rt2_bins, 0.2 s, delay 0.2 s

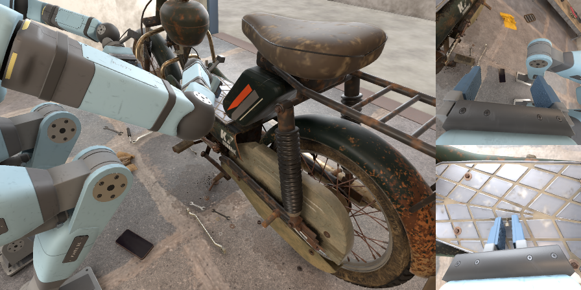R 740 -92 475, 63 11 -77, 17 -99 0, 16. L 452 36 600, -19 -80 -57, -94 -1 33, 94. Camera 81 -775 986, 54 55 -64, 71 -71 -1

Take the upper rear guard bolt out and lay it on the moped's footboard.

0 121 127 145 128 128 128 134 128 128 128 128 128 128 0
